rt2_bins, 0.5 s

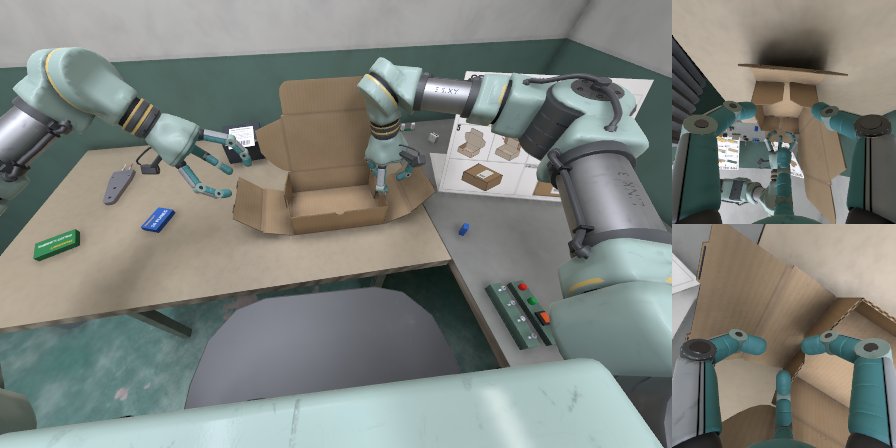R 541 -191 71, 1 -22 -98, -5 97 -22, 43, tips 0 -30 133, 25 14 133, -26 14 133. L 510 172 156, 5 -61 -79, 79 51 -34, 70, tips 0 43 146, 38 -22 146, -37 -22 146. Base. Head -6 52. Camera 101 -7 482, 61 -7 -79, -11 -99 0

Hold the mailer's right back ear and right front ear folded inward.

0 128 128 128 128 128 128 171 128 128 128 128 129 128 128 128 128 145 179 80 111 121 119 128 128 128 128 128 128 128 128 128 128 128 128 128 128 128
